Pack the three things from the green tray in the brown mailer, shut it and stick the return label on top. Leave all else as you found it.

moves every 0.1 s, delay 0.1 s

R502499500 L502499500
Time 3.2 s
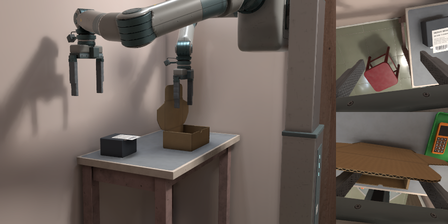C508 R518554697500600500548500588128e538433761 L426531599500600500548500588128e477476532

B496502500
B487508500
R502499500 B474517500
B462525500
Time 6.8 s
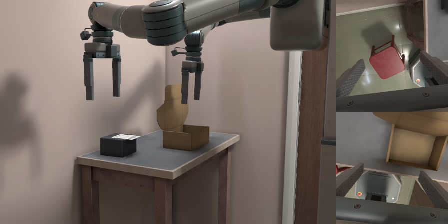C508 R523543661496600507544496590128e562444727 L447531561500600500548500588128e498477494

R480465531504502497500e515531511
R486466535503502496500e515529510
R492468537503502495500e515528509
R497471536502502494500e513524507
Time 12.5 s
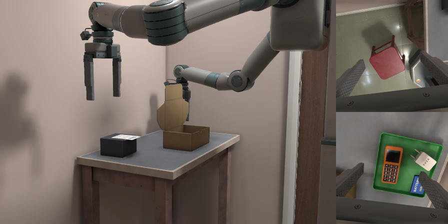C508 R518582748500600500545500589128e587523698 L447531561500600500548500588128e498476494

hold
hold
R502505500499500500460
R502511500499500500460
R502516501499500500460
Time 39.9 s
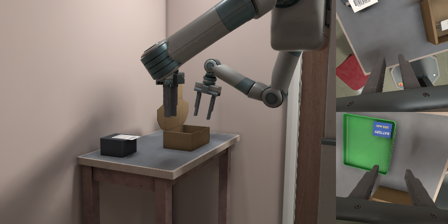C508 R543573738484598508587518454061e625540692 L502556629500600500562500578030e494500545

R487501568493500486500
R488507564493500487500
R491522549495500490500
R495538530497500493500
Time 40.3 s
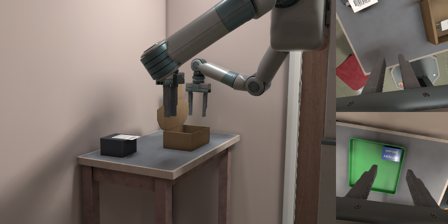C508 R539574759499600500588501453067e609527709 L502556629500600500562500578030e494500545

R499545514
R501544504
R501537500
R501531499
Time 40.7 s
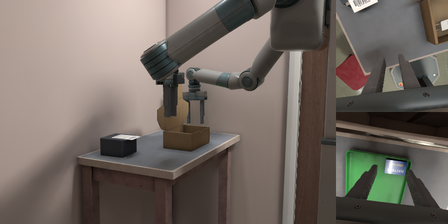C508 R538587764504600497588496453067e603521713 L502556629500600500562500578030e494500545

R500521499
hold
hold
hold
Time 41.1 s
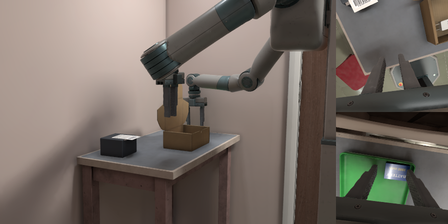C508 R538594765503600498588496453067e602522712 L502556629500600500562500578030e494500545

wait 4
R501498498
hold
hold
hold
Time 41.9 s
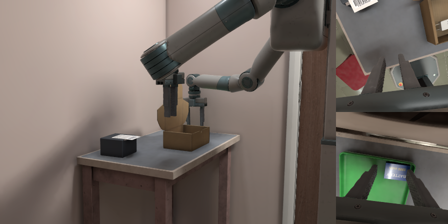C508 R538594764503600498588496453067e602522712 L502556629500600500562500578030e494500545

hold
R500499499
hold
R500500499
hold
R501501499
R501501499
R501501499
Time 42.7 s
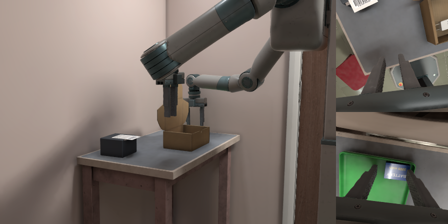C508 R537594764503600498588496453067e602522712 L502556629500600500562500578030e494500545

R501501499
R500501499
R498501500
R496501501
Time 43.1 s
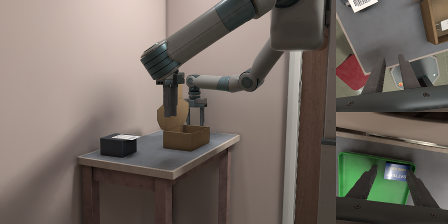C508 R538595764503600498588496453067e602522712 L502556629500600500562500578030e494500545

R494500502
R494501502
R494501501
R495501501
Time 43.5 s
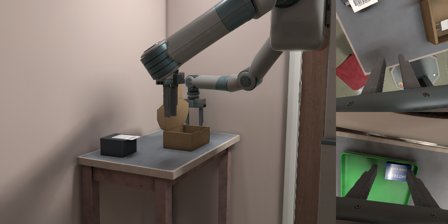C508 R536595765504600498588496453067e600521712 L502556629500600500562500578030e494500545

hold
hold
hold
R500500500
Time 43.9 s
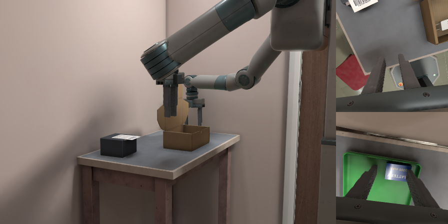C508 R535595765504600498588496453068e598519713 L502556629500600500562500578030e494500545

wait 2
R501496499
R503494498
R506494496502501503500
R510495495502501505500
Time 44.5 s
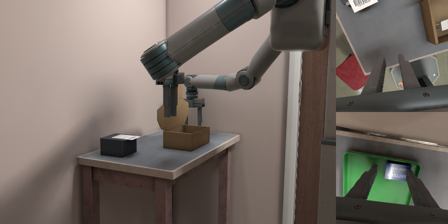C508 R535595765504600498588496453067e598520713 L502556629500600500562500578030e494500545

R509500494502501505500
R506503496
R503507498
R501509499
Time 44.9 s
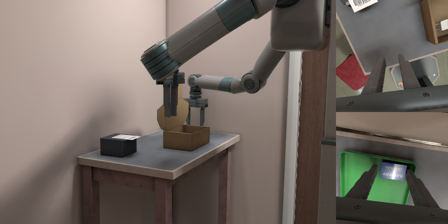C508 R537595764499600500588501452067e604524710 L502556629500600500562500578030e494500545

R501508499
hold
hold
R501499499
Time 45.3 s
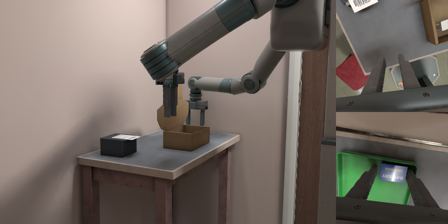C508 R537597764499600500588501452067e604524710 L502556629500600500562500578030e494500545

R501498499500500500486
hold
hold
hold
hold
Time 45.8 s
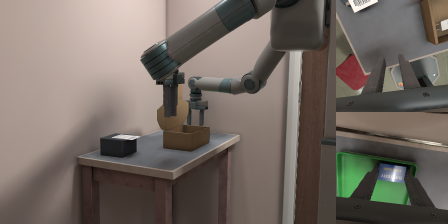C508 R537597764499600500588501452057e604524710 L502556629500600500562500578030e494500545

hold
R499490500502500503500
R498480501504500507500
R497466502507500513500
R497455501509500517500
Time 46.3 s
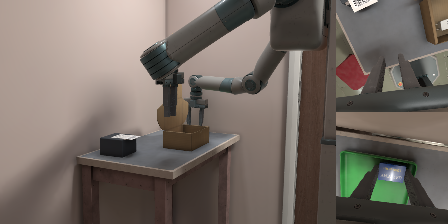C508 R536594764495600502588505452057e606525709 L502556629500600500562500578030e494500545

R498446496512498520500
R499443489513494521500
R504451472513486516500
R509463455513478510500e549518482
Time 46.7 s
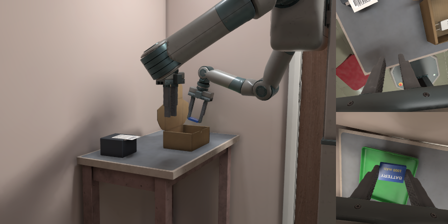C508 R536579763475596514586529457057e618532705 L502556629500600500562500578030e494500545

R513478439513472503500e547515483
R513489431513468498500e543511486
R508496427512466495500e533507489
R501499426512465494500e522504492
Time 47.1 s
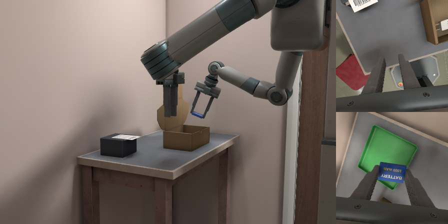C508 R539572746466592519592536487057e633537699 L502556629500600500562500578030e494500545

R491500426512465493500e509502495
R483501428512465493500
R475500430512466493500
R470500432511466493500
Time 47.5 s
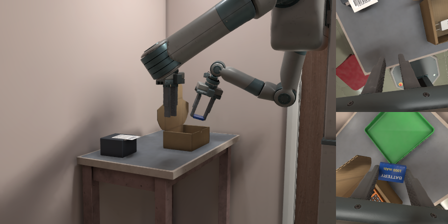C508 R536572724466592519592529526057e638539696 L502556629500600500562500578030e494500545

R467499433511467493500
R466499434511467493500
R466499435511467494500
R467498436511468494500
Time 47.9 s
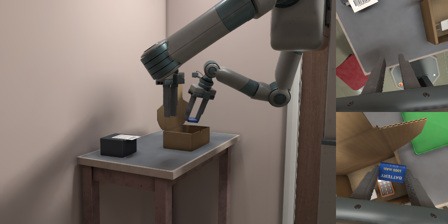C508 R526572704467592519579517559057e630539695 L502556629500600500562500578030e494500545

R470498441510470495500
R473498447509474495500e463495495
R479499459507479496500
R484499469505484497500
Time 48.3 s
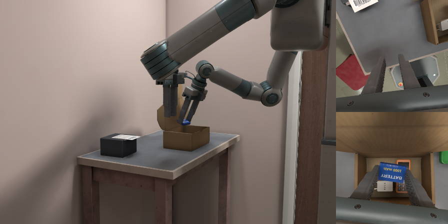C508 R517572686466592518557504582057e619538693 L502556629500600500562500578030e494500545

R491499482
R496499490
R500499496501498500500
hold
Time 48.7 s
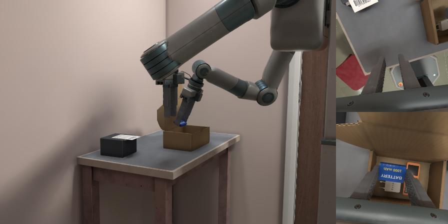C508 R513572680467593518548500588057e613537692 L502556629500600500562500578030e494500545

hold
R501499500
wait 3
R501499501
hold
hold
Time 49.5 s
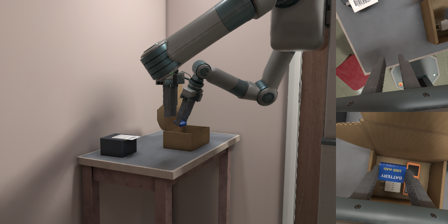C508 R513572680466592518548500588057e613537692 L502556629500600500562500578030e494500545

R502507499498500497500
R503516498496500494500
R503527498493500489500
R502534499491500485500
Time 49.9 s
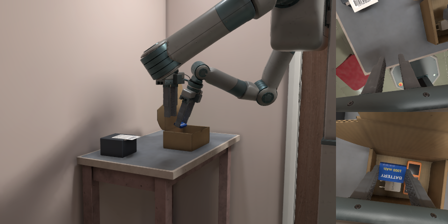C508 R514575680470594516548500588057e612537692 L502556629500600500562500578030e494500545

R502538499490500482500
R501538499489500481500
R501533499490500482500
R501527500492500485500
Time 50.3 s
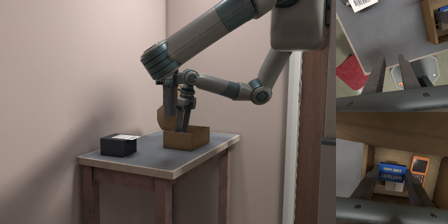C508 R514586679488599506548500588057e606535690 L501556629500600500562500578030e494500545

R501522499494500490500
R502518500497500494500
R502516499
R501514500
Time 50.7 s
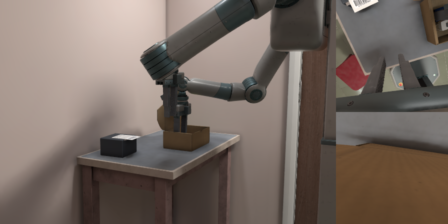C508 R514594679499600500548501588057e599533689 L501556629500600500562500578030e494500545

R501510500
R501506500500500500510
R501502500500500500508
hold
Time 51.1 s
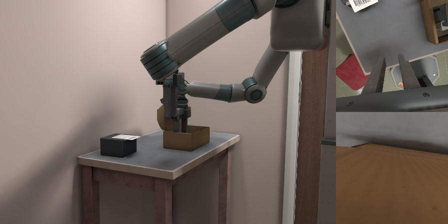C508 R514597679500600500548500588067e599533688 L502556628500600500562500578030e494500545

hold
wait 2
R501487501502500504500 L501497504499504500500
R502474502504500507500 L500495509499509500500
R503456503507500512500 L499492516498517500500
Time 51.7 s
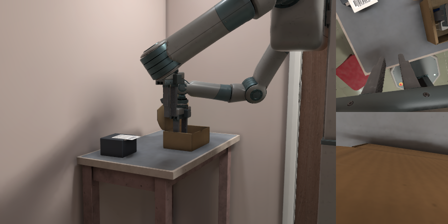C508 R514596679498600500548500588065e599533688 L501556629500600500563500577030e494500545

R505444505508499515486 L499489522498524500500
R513440512508493514500e525499526 L498486528498532500500
R521443519507486509482 L497483533497537499500
R528455525506480503500 L497482537497541499500
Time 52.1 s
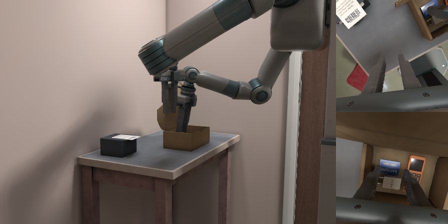C508 R515580681484598508545500589038e606535692 L501553636500600498581501559030e492497552

R530466527504478498494 L496480540496543499500
R527477524503480496500 L496480540496545500500
R522484518501484496500 L495480540497545500500
R514490511501490497500 L495481539497544500500
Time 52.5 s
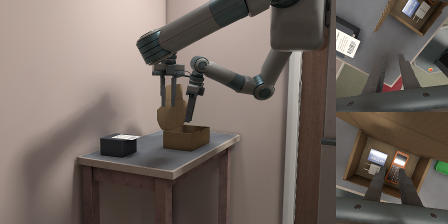C508 R524570689482598509525495597030e613531704 L499547648499600494599502517030e489489566

L493482537497543499500
L488487534497539499500
L481492530498533500500
L480497524499526500500
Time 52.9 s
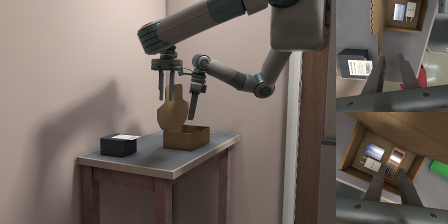C508 R526568691484598508518495598030e614529708 L497542659497600491596500472030e489481580

L482499517499519500500
L488499509
L495499504500506500500
hold
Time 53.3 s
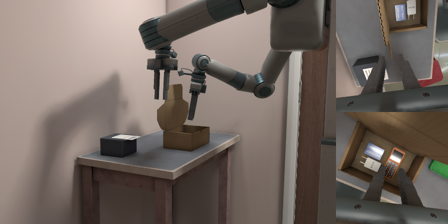C508 R526568691484598508518495598030e614529708 L491542665495599490589499453030e489476586

hold
L500499499
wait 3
R501499498
hold
hold
R500499499500499500500
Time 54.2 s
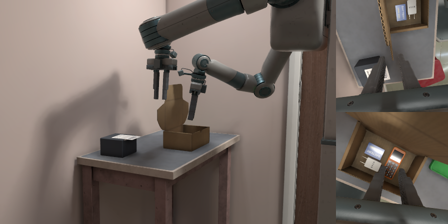C508 R526568691484598508518495598030e614529708 L491542665495599491588500452030e489476587

R500499499500498500500
R500498500499496500500
R501497502498494500500e502500501
R502496504497490501500e505501500
R503495505497487502500e508502499
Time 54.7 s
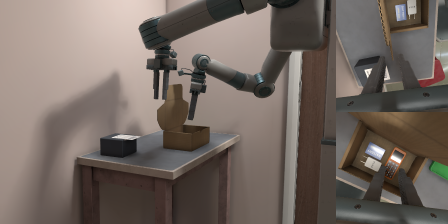C508 R526568691483598507515495599030e615529709 L491542665495599491588500452030e489476587

R503493506496484502500e509502500
R503491508496481503500e510502501
R503490510496478504500e512502502
R503489512496476506500e514502502
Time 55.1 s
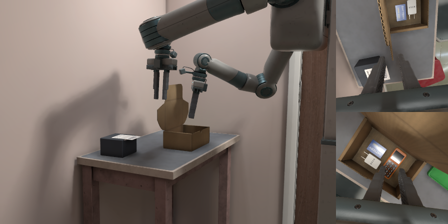C508 R527566693481598500500500600030e618530709 L491542665495599491588500452030e489476587

R503487514497474508500e516502502
R504485515497473510500e517502502
R505484517498472512500e518502502
R506482520499471513500e519502502
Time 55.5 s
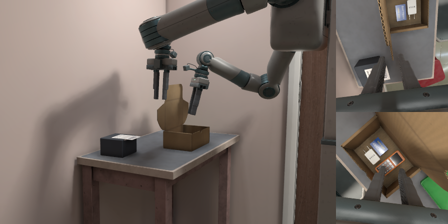C508 R528563698475596490473503596030e623530709 L491542665495599491588500452030e489476587

R507481521501471514500e519502502
R507480522502472516500e518501502
R507479522504473516500e518501501
R508478523505474517500e518501501
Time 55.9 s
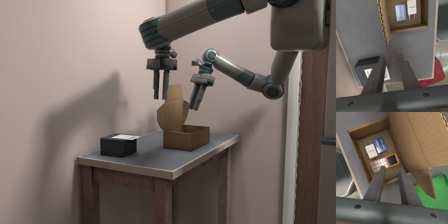C508 R529557704466592481445497584030e629531710 L491542665495599491588500452030e489476587

R508478523506476517500e517500501
R509479522507478517500e516500502
R509479521508480516500e515500502
R508481519508482515500e513500501
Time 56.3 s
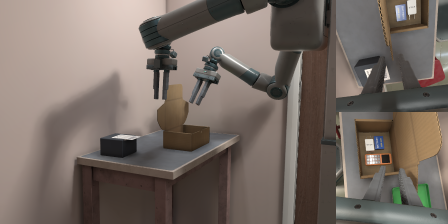C508 R532551712456586475427482566030e635531710 L491542665495599491588500452030e489476587

R508482517507485513500e510500501
R510486516506488511500e509499501
R511488514505491509500e507499501
R512492511505493507500e505499501
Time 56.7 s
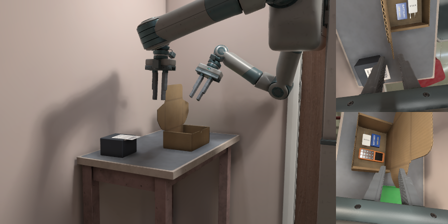C508 R532546716448581473420466550030e639531710 L489543664496599491588499453030e489476586

R512495509
hold
hold
hold
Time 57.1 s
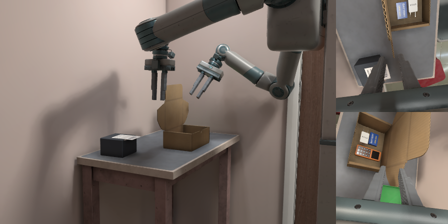C508 R532543718445579473420459543030e641532710 L489543664496600491588499453030e489476586

R511501505
L507496502
hold
R507498502500500501500 B500500500
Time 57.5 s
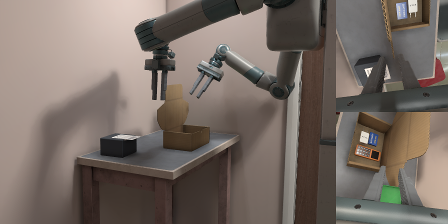C508 R532543718445579473420459543030e641532710 L489543664496599491588499453030e489476586

hold
hold
hold
hold
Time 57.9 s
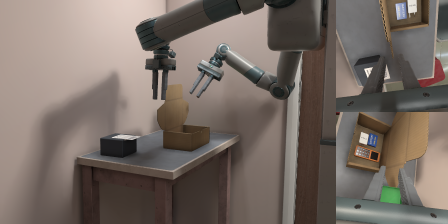C508 R532542717444578472420458543030e641532710 L490542664496599491588500453030e489476586

R504499502500500501500e491501498
Re487504494
Re484506490
Re483506488
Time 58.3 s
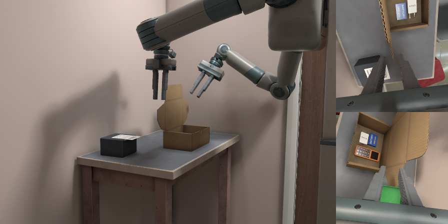C508 R533542718444578473420458543030e641532709 L490542665495599491588500452030e489476587

hold
R496499498500500499500 L496501497
hold
hold
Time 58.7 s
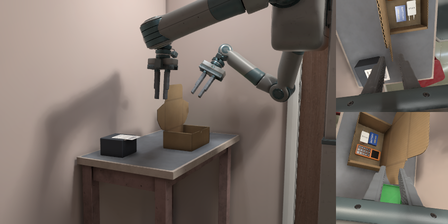C508 R533542719443578472421458543030e637534707 L491542666495599490588500452030e490476587

R502499499 B500500500
Re489506489
Re479510478
Re471513470
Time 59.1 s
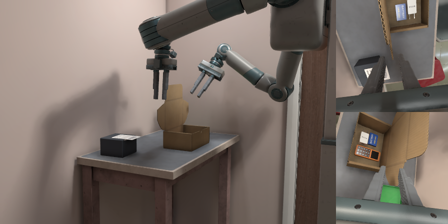C508 R533542718444578472420458543030e636534706 L491542665495599491588500453030e489476586

Re468512468
Re469510470
hold
hold
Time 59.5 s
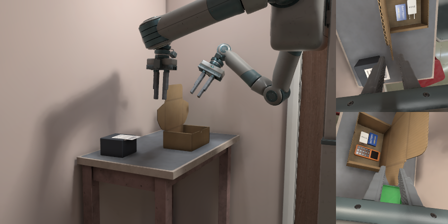C508 R533542718444578472420458543030e628538697 L491542665495599491588500452030e489476586

hold
hold
hold
hold
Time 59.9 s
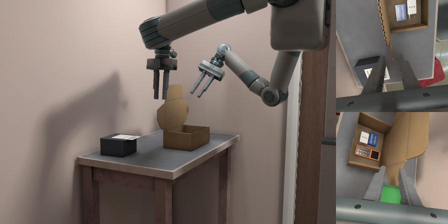C508 R533542719444578472420458543030e625539694 L491542665495599491588500452030e489476586

R495502506500500499500e498495511
R490505515499500498500e499489525
R485509525499500496500e501481540
R483512530498500495497e502476549 L500501499500500500497
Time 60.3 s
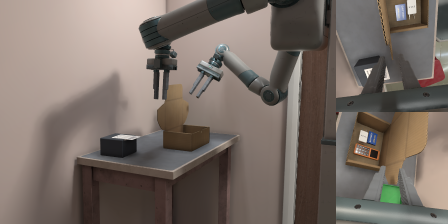C508 R531543721445579472420459543030e625538696 L491542665495599491588500452030e489476586

R483516524497500492500e498473547 L500507499
R485520515495500488496e492474541 L499515497500500500497
R488523502493501485500e486475534 L499522496
R491525493491501483497e481478527 L498526495501500500497
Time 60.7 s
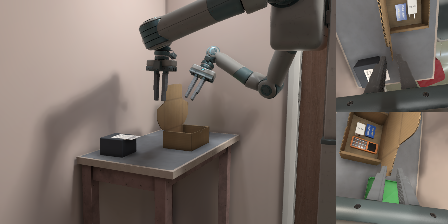C508 R526549728453582468416469544023e625530710 L491545665495599490588500452024e490477586

R493525488491501482500e476481519 L499526495
R494523487491500482500e473482516 L499525496501500501497
R495519489492500485500e475483513 L500523497
R496515491494500488500e479485511 L500521497
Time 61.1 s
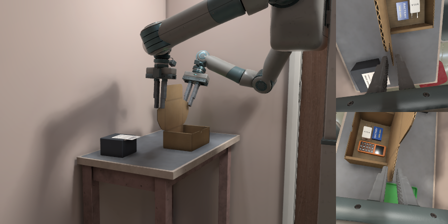C508 R523556725469586460412490547020e619524717 L490553664495599491588500453018e491481585

R498509494496500492500e486490507 L500515498500500500500
R500504496498500496497
R501501498499500498497
R501499498500500500493 L501500498500500500493
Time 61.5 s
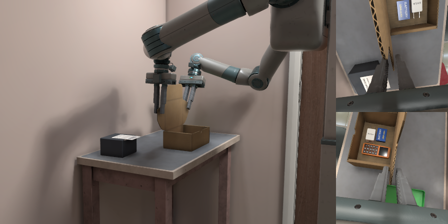C508 R522560724476587456412500547017e615521720 L490558664495599491588500452018e492484585

hold
R500499499500500500497 L501499498500500500496
R500499499
R500499499500500500497 L500499498500500500497
